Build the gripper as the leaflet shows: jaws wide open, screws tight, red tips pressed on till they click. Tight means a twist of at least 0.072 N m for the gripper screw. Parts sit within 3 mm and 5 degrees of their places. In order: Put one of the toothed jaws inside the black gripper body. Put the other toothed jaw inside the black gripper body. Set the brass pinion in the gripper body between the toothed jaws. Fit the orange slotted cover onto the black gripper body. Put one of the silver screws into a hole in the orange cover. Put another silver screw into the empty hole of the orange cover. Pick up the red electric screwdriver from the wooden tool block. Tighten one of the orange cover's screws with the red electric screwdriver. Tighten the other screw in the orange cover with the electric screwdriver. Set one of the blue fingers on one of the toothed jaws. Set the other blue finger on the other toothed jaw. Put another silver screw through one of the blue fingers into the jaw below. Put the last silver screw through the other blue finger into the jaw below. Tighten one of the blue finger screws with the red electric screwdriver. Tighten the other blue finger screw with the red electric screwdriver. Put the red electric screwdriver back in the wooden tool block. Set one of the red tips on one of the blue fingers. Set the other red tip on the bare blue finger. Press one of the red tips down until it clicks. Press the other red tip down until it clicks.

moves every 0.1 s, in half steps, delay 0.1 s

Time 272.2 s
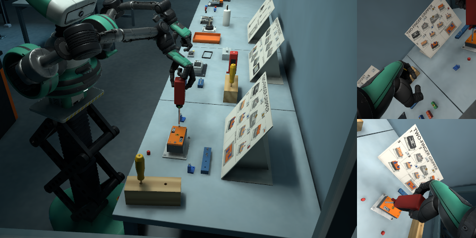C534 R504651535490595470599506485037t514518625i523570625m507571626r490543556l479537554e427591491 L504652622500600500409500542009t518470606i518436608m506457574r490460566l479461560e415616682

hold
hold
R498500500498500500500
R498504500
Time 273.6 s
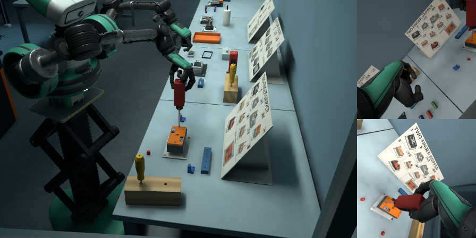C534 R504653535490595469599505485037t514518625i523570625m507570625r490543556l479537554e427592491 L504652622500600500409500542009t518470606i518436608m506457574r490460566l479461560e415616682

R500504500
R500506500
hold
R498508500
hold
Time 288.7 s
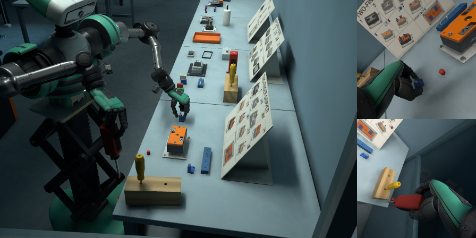C534 R451647449487595472591500458037t513518624i522570625m507571626r490543556l479537554e357612438 L503714575500600500404500529008t515470624i516439626m506456574r490460566l479461560e461643663

Lt500497500i500505500
L498500500t500497500i500506500
Lt500496500i500501499
Lt500497499i501505498r500500499
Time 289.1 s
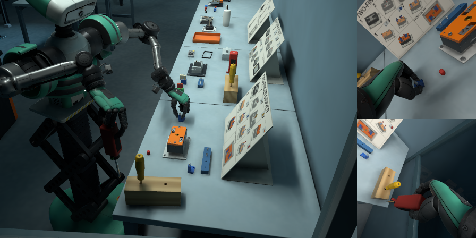C534 R451647449487595472591500458037t513518624i522570625m507571626r490543556l479537554e357612438 L503714575500600500404500529003t515468624i516443626m506456574r490460566l479461560e461643663

Lt501493498i502509497m500500498r500500498l500500498
Lt501490497i502513496m500500497r500500497
Lm500500497r500500497l501500497
Lt501488497i502512496m500500497r500500497
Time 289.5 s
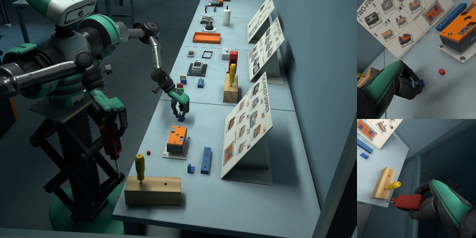C534 R451647449487595472591500458037t513518624i522570625m507571626r490543556l479537554e357612438 L502714575500600500404500529002t515467624i516445626m506456572r490460564l478461558e461643663

Lm500500497r500500497l501499498
Ll501501499
Ll501501499
Lm500500499
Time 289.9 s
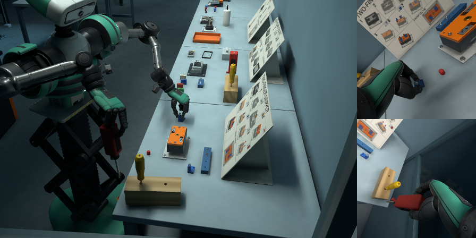C534 R451647449487595472591500458037t513518624i522570625m507571626r490543556l479537554e357612438 L502714575500600500404500529001t515467624i517445626m506456569r490460561l479461555e461643663

Ll501501499
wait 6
L500482500
L500464500
L499448492500508500500
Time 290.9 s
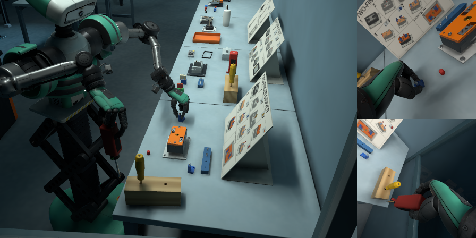C534 R451647449487595472591500458037t513518624i522570625m507571626r490543556l479537554e357612438 L502713575500600500404500529001t515467624i517445626m507456568r490460561l480462555e461643663

L499442482500518500500
L498440471500530500500
L497440463500538500500
L496440459500542498500
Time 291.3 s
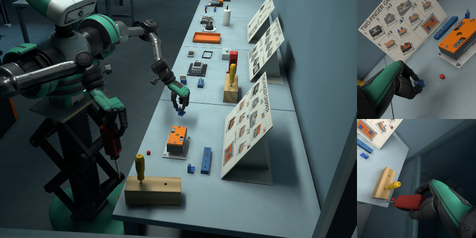C534 R451647449487595472591500458037t513518624i522570625m507571626r490543556l479537554e357612438 L502702572500600500408500540001t515467624i517445626m507456568r490460561l480462555e461639664

L496442459500542500500
L496448455500540500500
L497456453500540500500
L496468445500542500500e528502472
